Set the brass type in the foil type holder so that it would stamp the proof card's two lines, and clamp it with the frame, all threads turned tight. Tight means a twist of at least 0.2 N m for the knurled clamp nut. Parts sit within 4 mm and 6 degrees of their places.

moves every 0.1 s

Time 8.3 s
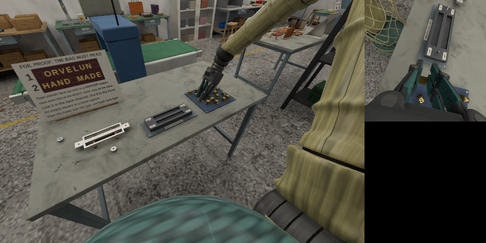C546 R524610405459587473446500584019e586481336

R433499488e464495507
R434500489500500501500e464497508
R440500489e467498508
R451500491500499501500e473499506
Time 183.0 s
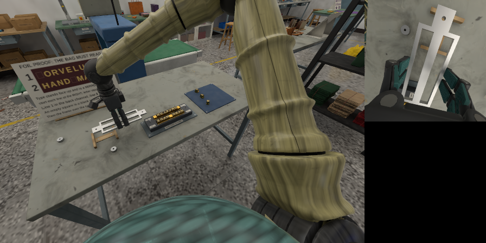C546 R431614364500600499445501584077e538501360

R553499522e550499503
R553499522e551500501
R552499521e550502499
R551499520e549504498
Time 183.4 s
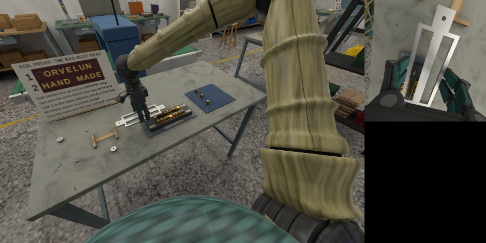C546 R453614374500600499445501584077e560502361

R549500520e547505497
R545501519e543505496
R541502517e538506495
R535504514e531506496
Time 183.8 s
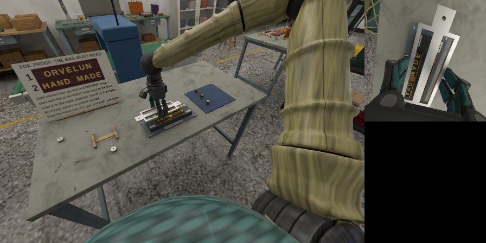C546 R473615382500600499445501584077e579505359

R529506512e525506497
R518507508
R508507504
R502503501501500500500
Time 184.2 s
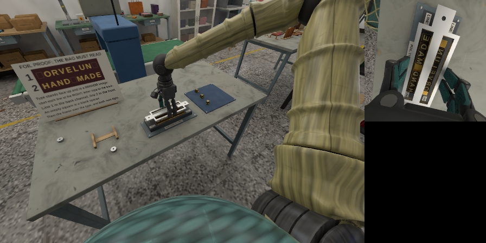C546 R482618386500600499445501584077e586507359

hold
hold
hold
R499500500
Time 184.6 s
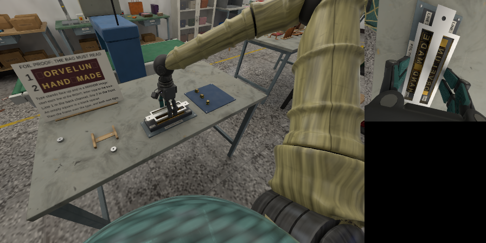C546 R482618386500600500445500584077e587507359

R499501500
R499503500
R499505500
R500505499
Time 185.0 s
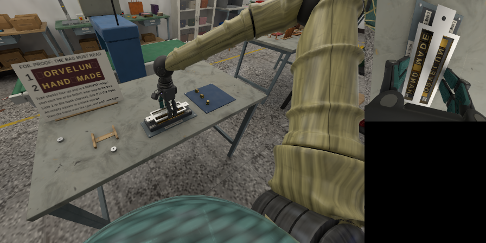C546 R482620386500600500445500584077e586508359

R500504499
R500504499
R500505500
R500505500
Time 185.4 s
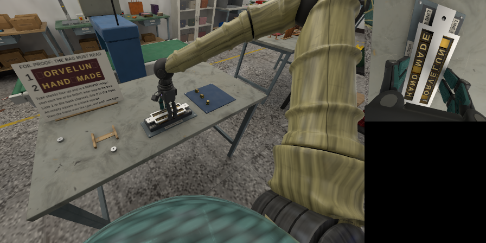C546 R482622386500600500445500584077e585508360

R500505500
R500505500
R500504500
R499503499
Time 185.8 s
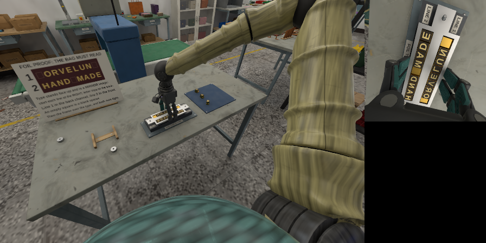C546 R482624386500600500445500584077e585509361

R499502499
hold
hold
R500501500500500500510
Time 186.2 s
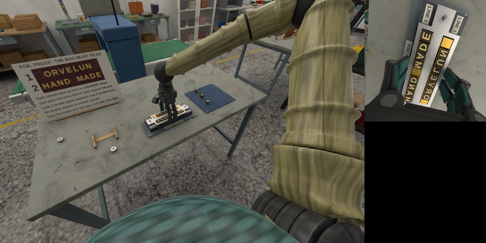C546 R482625386500600499445501584077e584509361

R500501500500500500508
hold
hold
hold
hold
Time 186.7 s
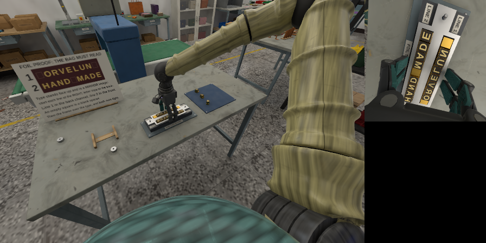C546 R482625386500600499445501584086e584509361

R500493500
R499487499e505497497
R496482498500499500500e503496496
R491481497500497500500e497494497
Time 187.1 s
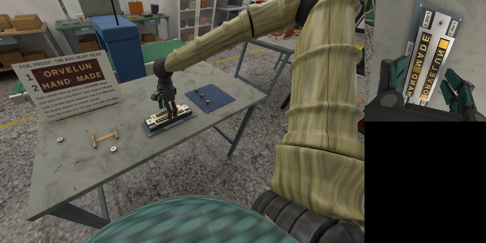C546 R481619385500600500444500583086e585508360

R478481493500492500500e486493500
R465484489500488500460e474494504
R456491486500484499460e463498508
R449496484500482500460e456501510
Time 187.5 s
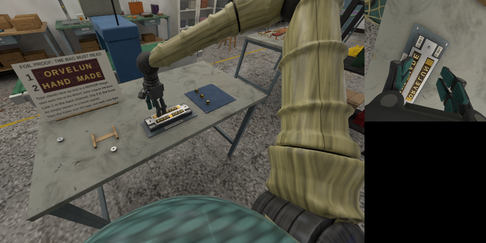C546 R465614380501600500429501570055e575506361

R443499482500480500469e451503510
R439500480500477500500e446506510
R435500480500475500500e443509509
R432500480500475501500e441511507
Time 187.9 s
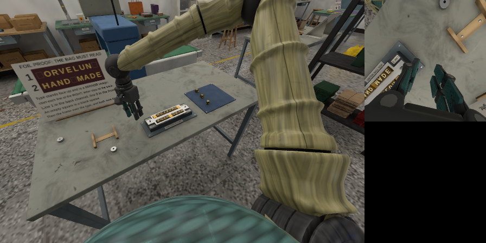C546 R438614372501600500409501542037e552508365

R429500479500474501500e439514505
R428500479500473501500e437517502
R427501479500473501500e437519499
R428501480500473501500e437521496
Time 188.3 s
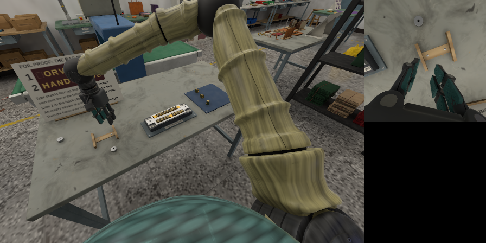C546 R408614363501600499400501503037e524515366

R430500481500473501500e439522493
R432500483500474501500e440522489
R435500484500476501500e443523486
R438501486501477501500e446524484
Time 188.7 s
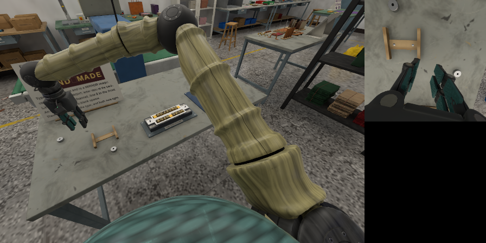C546 R379613355502600499406501465037e498524361

R443506488501479501500e451526484
R449512489500481501500
R456518491500484501500
R464520493501486501500
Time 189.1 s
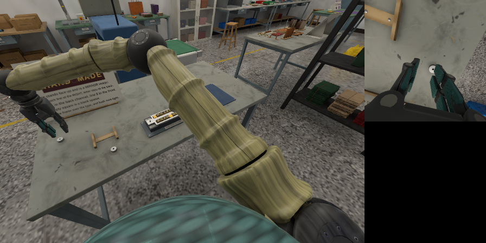C546 R358619350502600499419500441037e477536354

R477518496501491501500
R489516499501496501500
R497510501
hold
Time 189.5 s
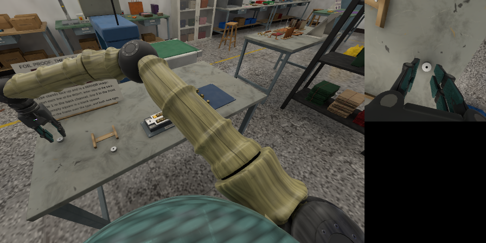C546 R353625349501600499423500436037e470542350

hold
R500499501
R500500500e502503502
R501503498
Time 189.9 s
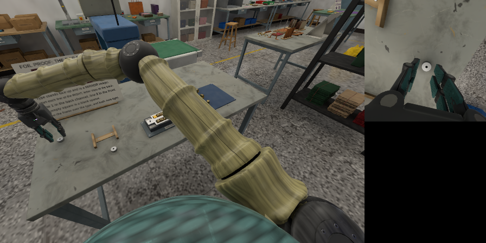C546 R353625349501600500423500437037e470542351

R502506496
R501509497
R500511499
R500510500
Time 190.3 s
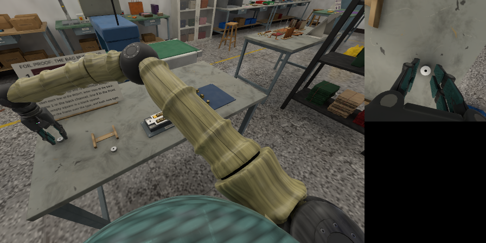C546 R353629348501600500423500437037e470544351

R500506500
hold
hold
R500500500500500500463
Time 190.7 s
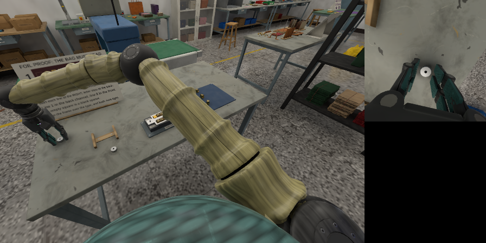C546 R353630348501600500423500437037e470544351

hold
hold
hold
hold
hold
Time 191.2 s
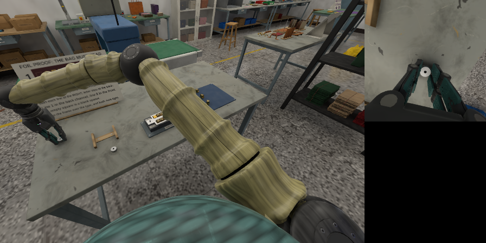C546 R353630348501600500423500437023e470544351

R500490500
R501479500
R504470500500499501500e508486502
R510467502e513483505
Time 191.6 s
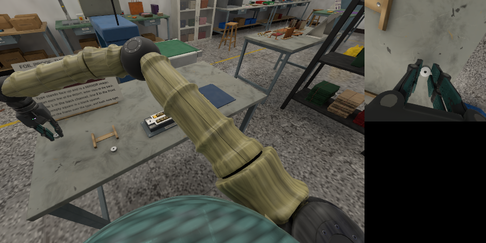C546 R354621349500600500423500436023e472540351

R523469505500498500500e524478510
R536473508500496499500e535477516
R548484510499495499500e545481522
R555493512499495499500e552485525
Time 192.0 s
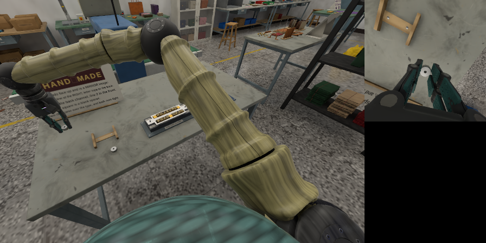C546 R371612352500600500427500432023e486531358

R562499514499494499500e558489526
R567500515499493499500e563490524
R571500515499493499500e567491522
R573500515500493499500e569493519
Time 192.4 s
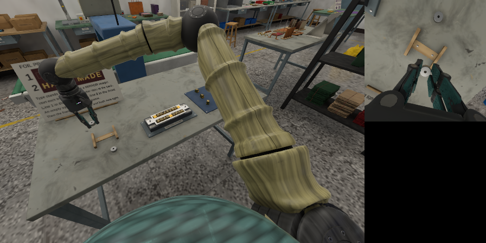C546 R400611359500600500434500425023e513526368

R574501516500493499500e571495516
R574501516499493499500e571498512
R571500515499493499500e570501508
R568501514499493499500e567503504
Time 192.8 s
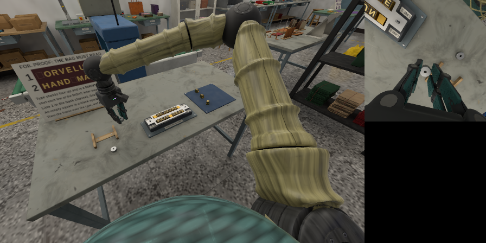C546 R431612365499600500443500418023e544524374

R563502514500494499500e562503500
R557503513500495499500e556504498
R549505510500495499500e547506497
R540506509499496499500e538507497
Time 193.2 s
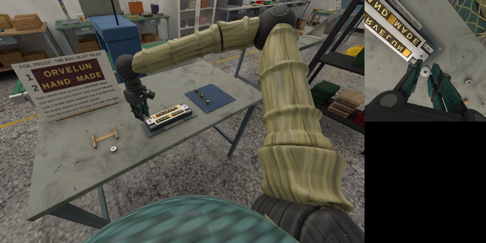C546 R454613370499600500449500414023e569526373

R526507506e524506498
R513507502500499499500e510503499
Re502502500
R500501500
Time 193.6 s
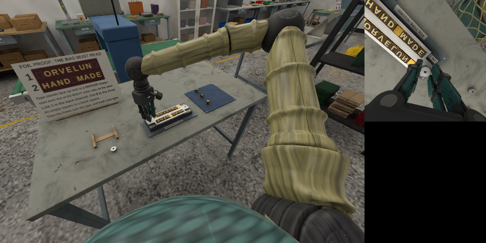C546 R459615372500600500450500413023e576528373

hold
hold
hold
R499502499
R499504499
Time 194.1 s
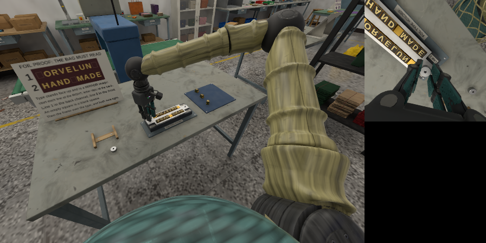C546 R459615372500600500450500413023e576528373

R500504499
R500503499
R500503499
R500503500
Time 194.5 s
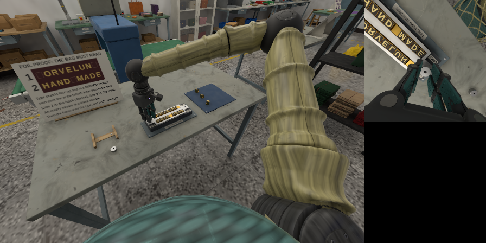C546 R459617371500600500450500413023e576529373

R500503500
R500502500
R499502499
R499502500
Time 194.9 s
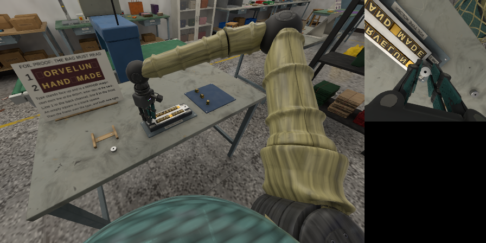C546 R459618371500600500450500413023e575529373

R500502500
R500502500
hold
hold
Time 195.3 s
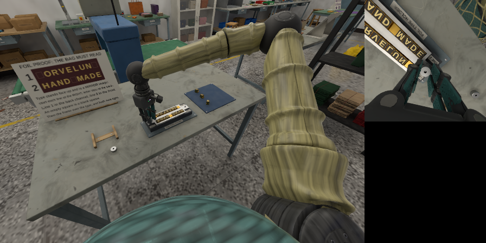C546 R459619371500600500450500413023e575529374

R500501500500522500500e499497499
R500501500500544500500
R499501500500552500500e496487496
R499501500500553500500
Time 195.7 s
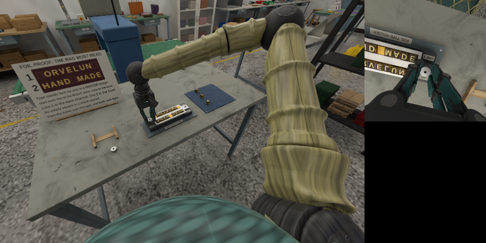C546 R459619371500600500409500458023e574526372

R499501500500553500500e495484494
R499501500500553500500
R499501500500553500500e494485494
R499501500500553500500
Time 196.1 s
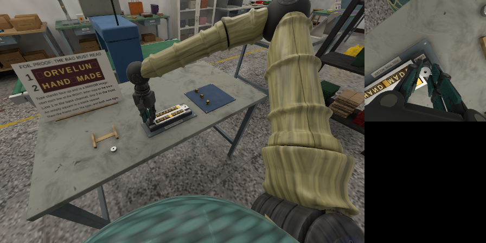C546 R459619371500600499406500535023e572519370

R499501500500552500500e493484493
R499501500500552500500
R499501500500553500500e490480490
R499501500500553500500
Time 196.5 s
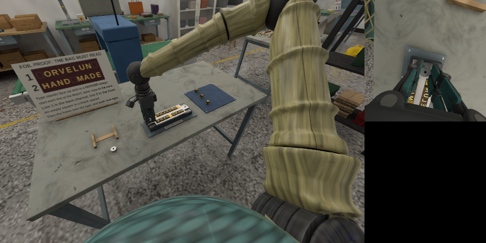C546 R459619371500600499460501591023e569511366

R498501500500553500500e487478489
R498501500500554500500
R498501500500555500500e484476486
R498500500500556500500
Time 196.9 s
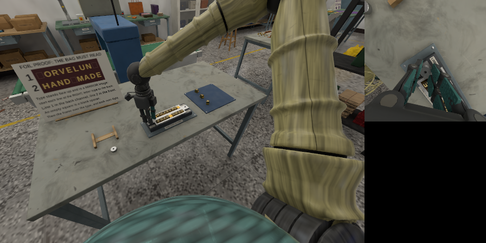C546 R459620371499600499539501592023e563501360

R498500500500556500500e480475483
R498500500500556500500
R498500500500555500500e476474479
R498500500500555500500
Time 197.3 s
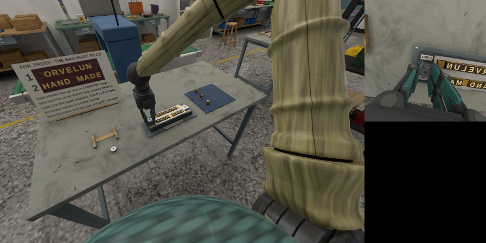C546 R459620371500600499594501533023e554490352

R499500500500556500500e471474475
R498500500500556500500
R498500500500555500500e467477472
R498500500500555500500
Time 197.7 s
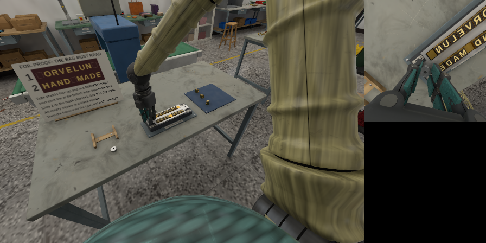C546 R459619371499600499588500452023e542479341

R498500500500555500500e463480470
R498500499500555499500
R498500500500545499500e468487475
R499500500500523499500
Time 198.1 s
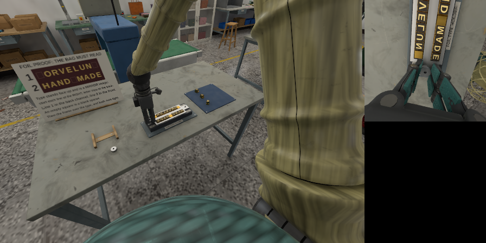C546 R460620372500600499535499406023e528472329

R499500500500506500500
hold
hold
R499500500500500500510
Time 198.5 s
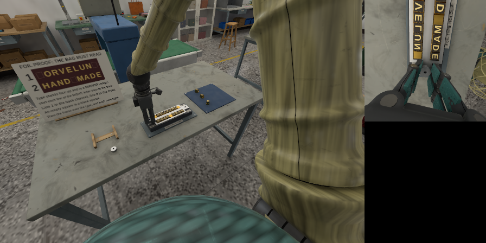C546 R460620371500600499533499406023e526472328

R499500500500500500509
hold
R499500499
R500500499500489500500
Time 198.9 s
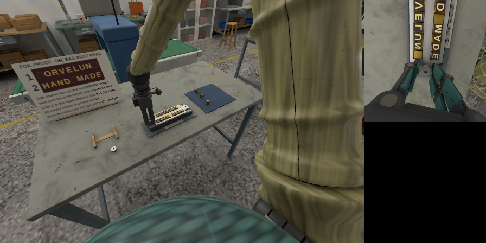C546 R459620371500600499535499406032e526472328

R500500500500467500500e522508518
R500500500500451501500
R501500501500445501500e537518530
R500499500500445500500e537522530
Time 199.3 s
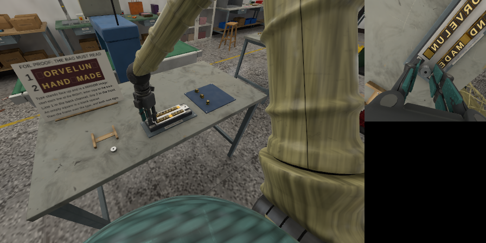C546 R459620371500600499588500453032e538477338

R499499499501445500500
R500500500500445500500e531525528
R500500500500445500500e531527529
R500501500500445500500
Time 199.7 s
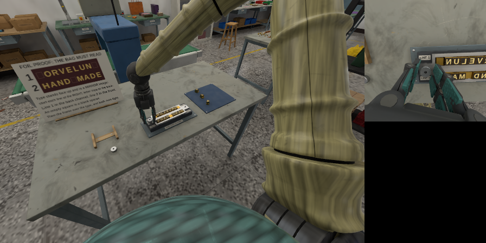C546 R459620371500600499594501534032e552488350

R500501500500445500500e524527522
R499500499500445500500e523529521
R500500500500445500500
R500500500500445500500e518525517
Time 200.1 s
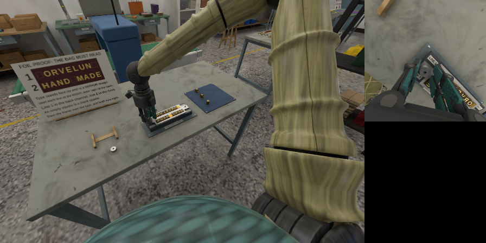C546 R459619371500600499538501592032e561499358

R499500500500445500500
R500501500500446500500e515525515
R500501500500447500500
R500500500500447500500e512522512
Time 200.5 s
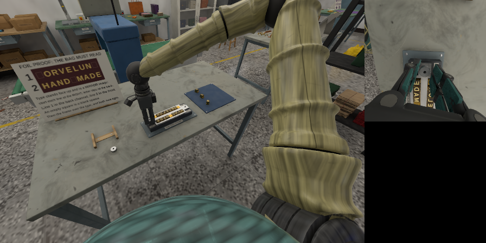C546 R459619371500600499459501591032e567509365

R500500499500447500500
R500501499500447501500e510520509
R499500500500448501500e509520509
R500500500500448500500e507521509
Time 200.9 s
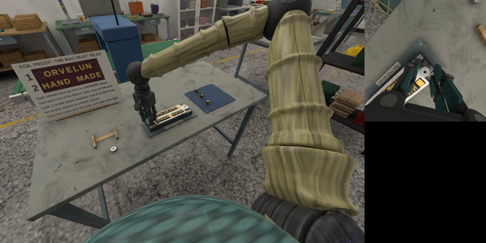C546 R459619371500600499406500535032e572518369

R500500500500447500500
R500500500500447500500e506516506
R499500499501447500500
R499501500501447500500e505516506
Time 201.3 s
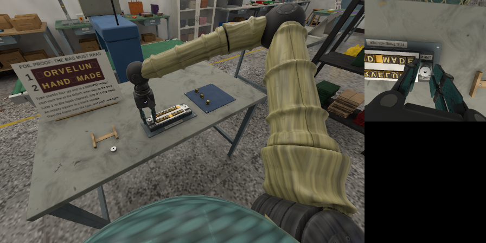C546 R459619371500600500410500457032e574525372

R500500500500448500500
R501500500500449500500e505515505
R500500500500465500500
R499500499500486500500
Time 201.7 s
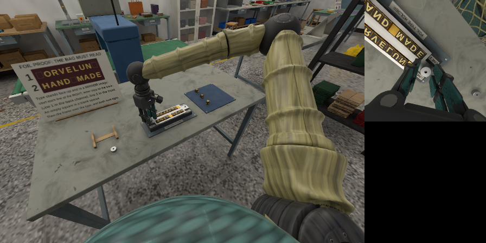C546 R459619371500600500450500413032e576531374

hold
hold
R501500499
R501500499500500500468
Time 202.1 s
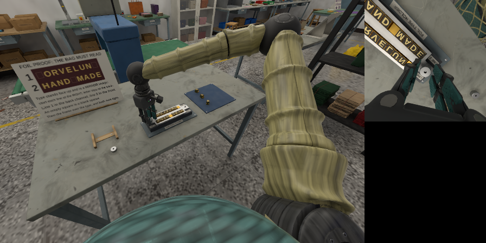C546 R459620371500600500451500413032e576531374

hold
hold
hold
R500500500500504500500
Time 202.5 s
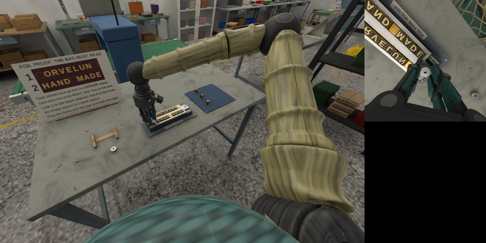C546 R459619371500600500450500413023e576531374

R500500500500522500500e499496499
R500500500499542500500
R500500500499551500500e496487495
R500500499500552500500e496487495
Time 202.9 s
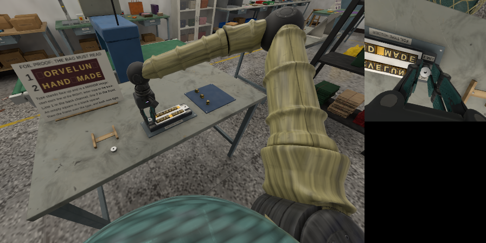C546 R459619371500600499409499458023e575527373

R500500499500553500500
R500500500500553500500e494484494
R500500499500553499500
R500500500499553500500e494483493
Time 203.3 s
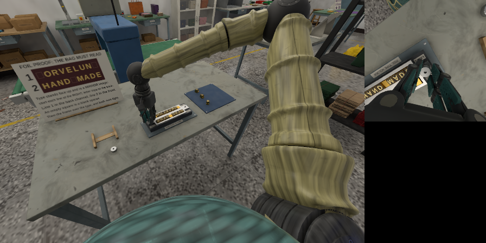C546 R459620371500600499407500535023e572520370

R500500499500552500500e494484493
R500500499500552499500
R500500499499553500500e491480490
R500500499500553500500e491481490
